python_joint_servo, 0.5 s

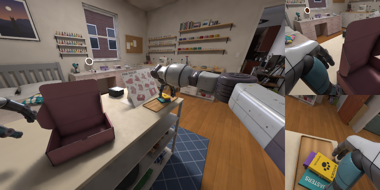R joints 138 52 -98 66 61 -106 110, 870 -607 859, 0 0 -100, -19 -98 0, 101, tips 21 -3 153, 30 119 155, 6 118 155. L joints 127 70 -74 116 90 -51 46, 741 211 958, 1 -51 -86, -98 18 -12, 62, tips 22 -16 153, 30 -99 155, 6 -99 154. Torso joints 218. Base. Head -28 23. Camera 279 -44 1198, 81 -44 -39, -48 -88 0
right.servo_j([2.411, 0.903, -1.711, 1.159, 1.069, -1.849, 1.917])
right.gripper.move(0.101)
right.move_thumb(0.021, -0.003, 0.153)
right.move_index(0.030, 0.119, 0.155)
right.move_middle(0.006, 0.118, 0.155)
left.servo_j([2.208, 1.225, -1.287, 2.029, 1.563, -0.890, 0.809])
left.gripper.move(0.062)
left.move_thumb(0.022, -0.016, 0.153)
left.move_index(0.030, -0.099, 0.155)
left.move_middle(0.006, -0.099, 0.154)
torso.move(0.218)
base.move(0.000, 0.000, 0.000)
head.move(-0.495, 0.399)

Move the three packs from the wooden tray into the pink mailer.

right.gripper.move(0.115)
right.move_thumb(0.021, -0.010, 0.153)
right.move_index(0.030, 0.126, 0.155)
right.move_middle(0.006, 0.126, 0.155)
left.move_middle(0.006, -0.098, 0.154)
head.move(-0.493, 0.399)
